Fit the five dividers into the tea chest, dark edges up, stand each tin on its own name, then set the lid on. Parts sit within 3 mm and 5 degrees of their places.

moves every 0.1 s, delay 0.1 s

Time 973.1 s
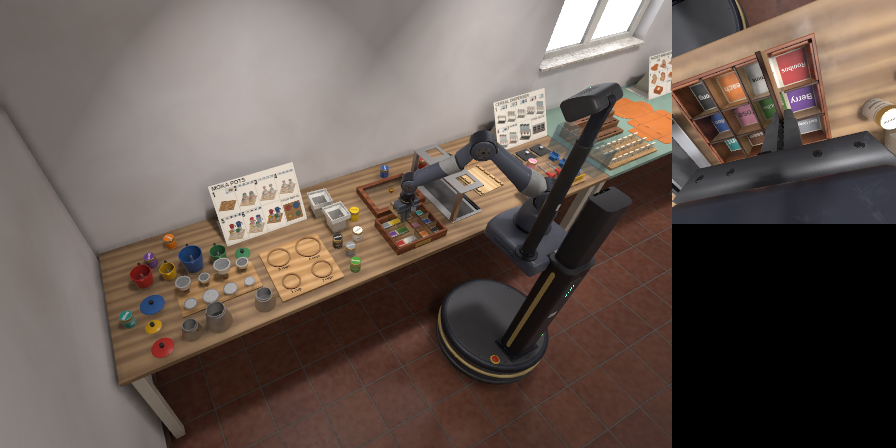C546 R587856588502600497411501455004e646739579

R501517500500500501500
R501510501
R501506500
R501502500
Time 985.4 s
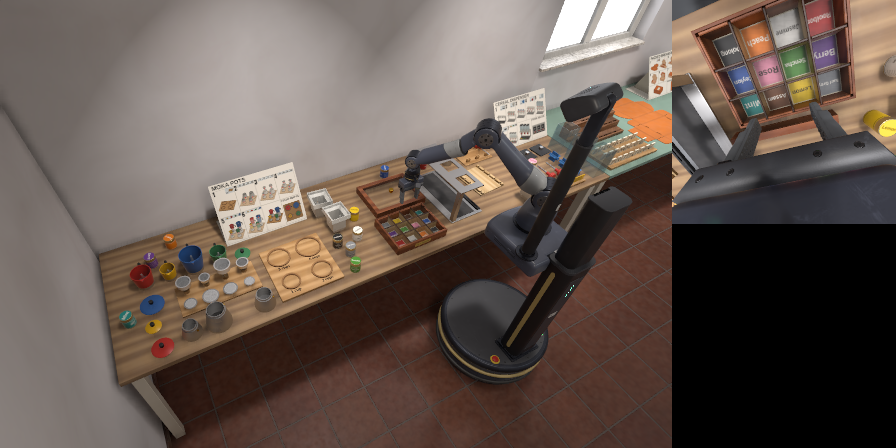C546 R596843617503600494411500455072e655733593

R517492552505500502500
R515492549504500502500
R513493541503500501500
R511495532
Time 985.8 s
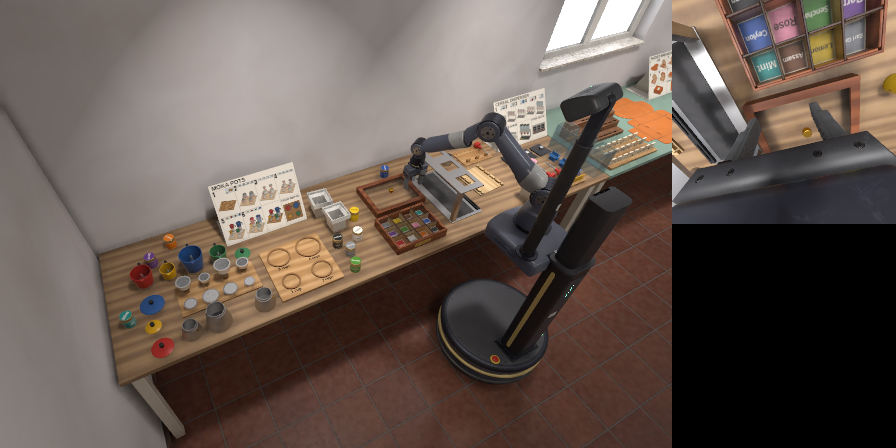C546 R603839642500600500411500455072e662732604

R508496520
R505497511
R503498504
hold
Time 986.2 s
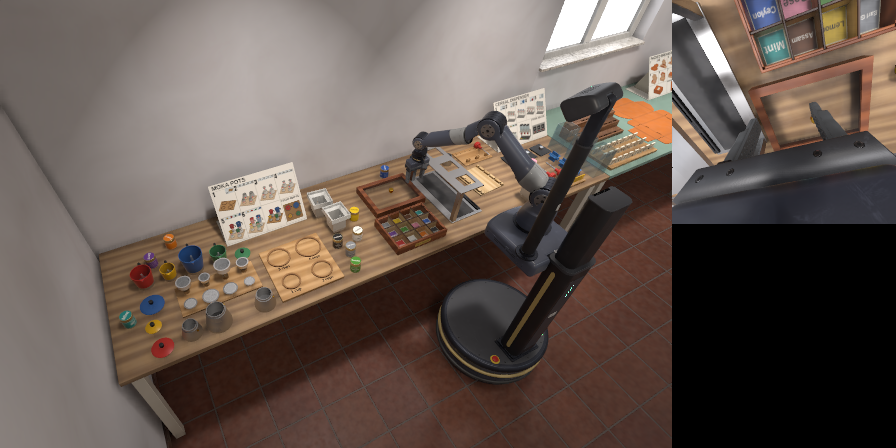C546 R605838648500600501411500455072e663732607

R501499500
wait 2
B500501500
B500503500
B501507500
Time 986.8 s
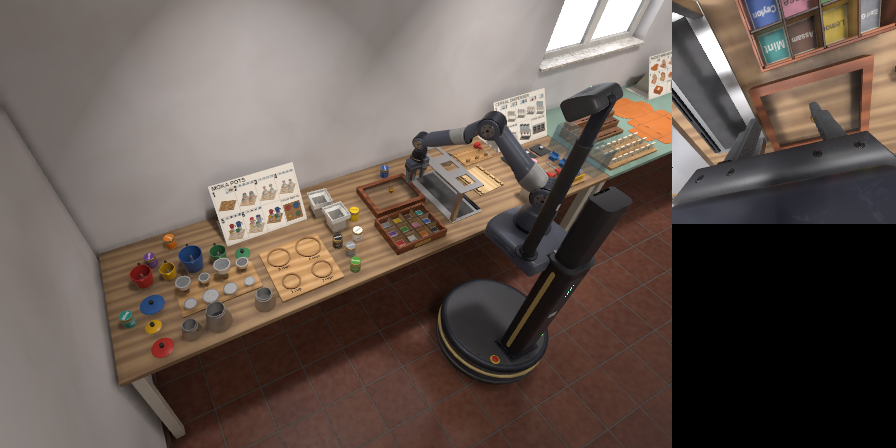C546 R605838648500600501411500455072e663732606

B501511500
B501515500
B501518500
B501521500
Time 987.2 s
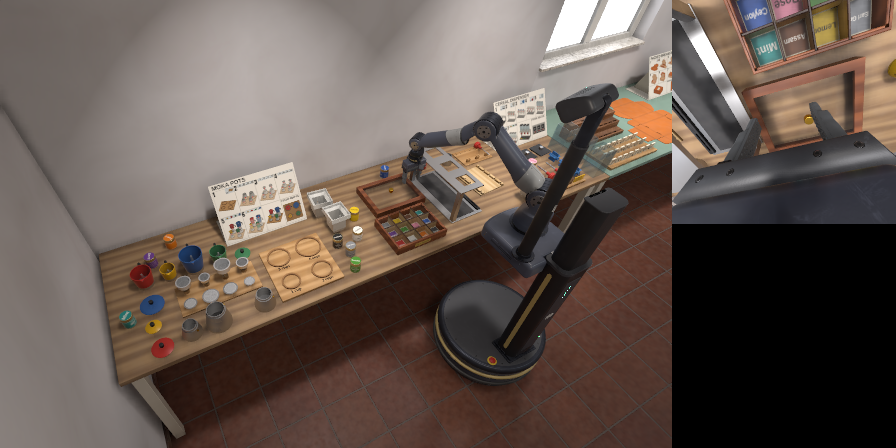C546 R599838645500600501411500455072e657732604

B502526500
B502529501
B502532501
B502535500
